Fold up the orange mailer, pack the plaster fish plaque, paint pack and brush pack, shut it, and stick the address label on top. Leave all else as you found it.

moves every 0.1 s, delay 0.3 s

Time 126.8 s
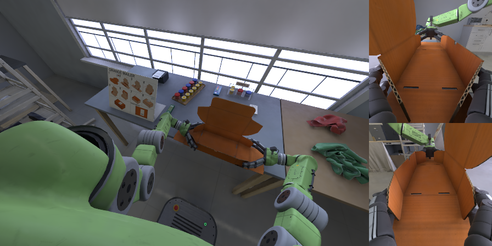C553 R591670325414534537540500592126t518418641i518582640m482580642r482422643e592620254 L528671353590522462461500408126t519589636i518409636m482409636r482592635e466616311

Rt500510505i500488506m500490505r500511505
Rt500511505i500487506m500487505r500514505
Rt500510504i500487505m500487504r500513504 Lt499504497i500497498m500498498r500501499
Rt500510503i500487504m500488504r500512503
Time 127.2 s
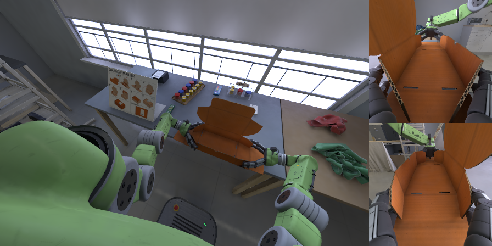C553 R592670325414534537540500592126t518424644i518577644m482574645r482426646e592620254 L528671353590522462461500408126t519589636i518410635m482409636r482592635e466616311

Rt500510501i500488503m500490502r500510501 Li500497498m500497498r500502499
Rt500502500i500498501m500501500r500498499 Lt500502499
Rt500501499i500499500m500502499r500497498
Rt500501499i500498499m500501498r500499498 Li500498499
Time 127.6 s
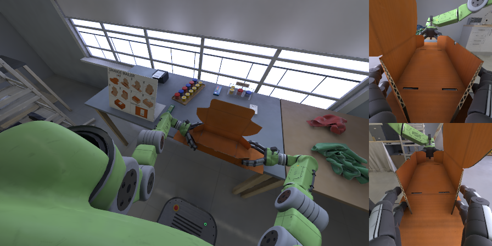C553 R592670325414534538540500592115t519434649i518566649m482561650r482440651e592620254 L528671353590522462461500408126t518592634i518409635m482408635r482593634e466616311

Rt500504500m500498499r500502499
Rt500505500i500495500m500496499r500504499
Rt500506500i500494500m500496500r500504500
Rt500506500i500494500r500504500
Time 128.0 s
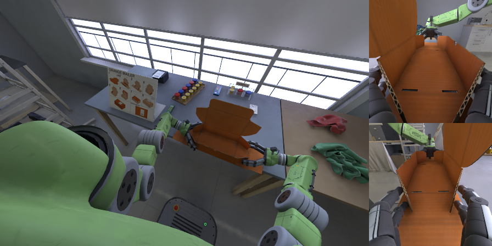C553 R592670325414534537540500592111t519437648i518564649m482560650r482441649e592620254 L528671353590522462461500408126t518594633i518408635m482406634r482594634e466616311

Rt500505500i500494500m500497500r500503500
Rt500505500i500494500m500497499r500503499
Rt500505500i500494500m500496499r500503499
Rt500506500i500494500m500496499r500503499
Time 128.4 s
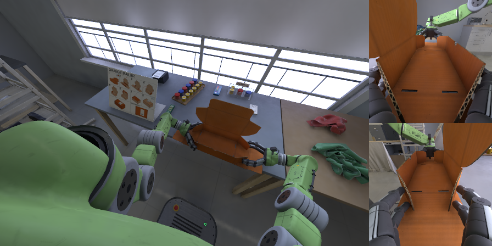C553 R592670325414534537540500592103t519441648i518560648m482556649r482446649e592620254 L528671353590522462461500408126t518594633i518407634m482406634r482594634e466616311

Rt500506500i500493500m500496500r500504500
R500498499t500507500i500493500m500496500r500504500
Rt500507500i500492500m500496500r500505500
Ri500492499m500496499r500505499
